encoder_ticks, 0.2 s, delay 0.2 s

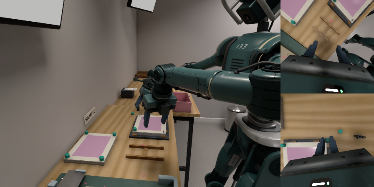R joints 53 46 -62 95 -131 67 35, 571 -232 94, 48 9 -88, 18 -98 0, 17. L joints 84 61 -88 115 -91 68 -8, 442 195 182, 16 -31 -94, -88 -48 1, 62. Torso joints 482. Base. Camera 417 831 482, 12 -95 -28, -99 -12 0
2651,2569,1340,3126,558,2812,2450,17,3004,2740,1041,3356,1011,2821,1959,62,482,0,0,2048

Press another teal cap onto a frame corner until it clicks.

2619,2565,1320,3158,536,2791,2442,0,3004,2740,1041,3357,1011,2821,1960,62,482,0,0,2048
